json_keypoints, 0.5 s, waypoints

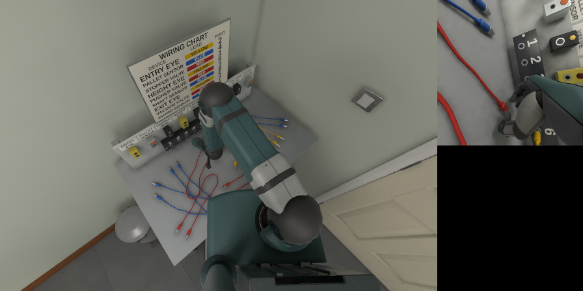R 511 248 15, 46 -19 -87, 47 88 5, 13, tips 17 27 107, 17 67 108, 6 44 74. Camera 4 172 941, 47 -1 -88, -2 -100 0
{"arm": {"points": [455.8, 271.5, 119.2, 502.9, 234.0, 14.1, 518.5, 262.9, 15.9], "thumb": [17.1, 27.3, 106.7], "index": [17.4, 66.7, 107.9], "middle": [6.2, 43.7, 74.2]}}

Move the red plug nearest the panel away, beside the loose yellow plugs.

{"arm": {"points": [452.7, 271.6, 99.9, 503.3, 234.1, -3.5, 518.0, 263.3, -1.7], "thumb": [18.2, 26.9, 106.9], "index": [16.8, 66.8, 108.3], "middle": [6.2, 43.7, 74.4]}}
